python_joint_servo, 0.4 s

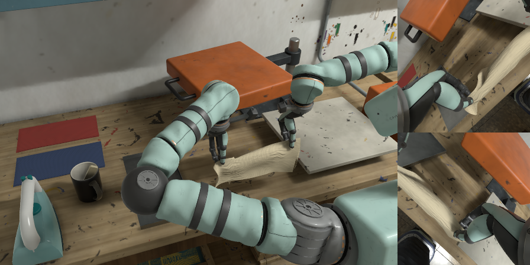R joints 131 33 -90 97 -97 92 -120, 413 67 170, -44 0 -90, 90 0 -44, 1, tips 14 29 105, 18 42 106, 3 42 106. L joints 91 91 -57 122 138 -111 91, 413 273 169, -44 0 -90, -90 0 44, 1, tips 14 -30 104, 18 -44 105, 3 -44 104. Torso joints 185. Camera -271 556 832, 75 -24 -61, -32 -95 -1
right.servo_j([2.293, 0.584, -1.570, 1.685, -1.698, 1.610, -2.093])
right.gripper.move(0.001)
right.move_thumb(0.014, 0.029, 0.105)
right.move_index(0.018, 0.042, 0.106)
right.move_middle(0.003, 0.042, 0.106)
left.servo_j([1.584, 1.593, -0.993, 2.134, 2.401, -1.940, 1.585])
left.gripper.move(0.001)
left.move_thumb(0.014, -0.030, 0.104)
left.move_index(0.018, -0.044, 0.105)
left.move_middle(0.003, -0.044, 0.104)
torso.move(0.185)

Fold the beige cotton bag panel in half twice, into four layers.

right.servo_j([2.211, 0.485, -1.587, 1.595, -1.681, 1.581, -2.110])
right.gripper.move(0.000)
right.move_thumb(0.013, 0.031, 0.104)
right.move_index(0.018, 0.040, 0.105)
right.move_middle(0.004, 0.042, 0.105)
left.servo_j([1.469, 1.601, -1.022, 2.098, 2.350, -1.882, 1.478])
left.gripper.move(0.000)
left.move_thumb(0.013, -0.034, 0.103)
left.move_index(0.018, -0.041, 0.104)
left.move_middle(0.003, -0.043, 0.104)
